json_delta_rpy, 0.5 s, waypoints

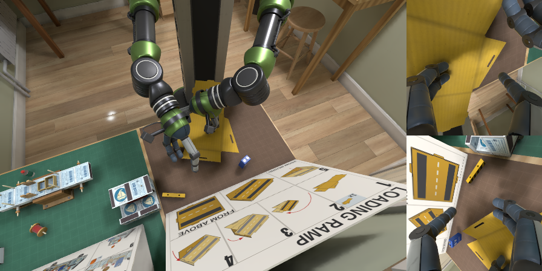R 554 -217 868, 57 5 -82, -70 -48 -52, 66, tips 0 -42 146, 12 41 146, -12 42 147. L 430 -167 836, -8 -34 -94, -22 -91 35, 90, tips 0 54 145, 12 -53 147, -12 -53 147. Base. Camera 733 -212 1372, -43 11 -90, 24 97 0

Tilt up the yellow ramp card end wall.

{"right": {"position": {"x": -13.2, "y": 7.9, "z": 12.1}, "rotation": {"roll": -0.3, "pitch": -3.4, "yaw": 0.1}, "grip": 0.50, "thumb": {"thumb_x": 0.0, "thumb_y": -0.2, "thumb_z": 0.0}, "index": {"index_x": 0.0, "index_y": 0.4, "index_z": 0.4}, "middle": {"middle_x": 0.0, "middle_y": -5.6, "middle_z": -0.2}}, "left": {"position": {"x": -2.1, "y": 0.7, "z": -7.5}, "rotation": {"roll": -1.4, "pitch": 0.4, "yaw": -0.5}, "grip": 0.75, "index": {"index_x": 0.0, "index_y": -3.4, "index_z": 0.7}, "middle": {"middle_x": 0.0, "middle_y": -5.1, "middle_z": -0.1}}, "base": {"forward": 0.1, "left": -0.1, "turn_left": 0.0}}
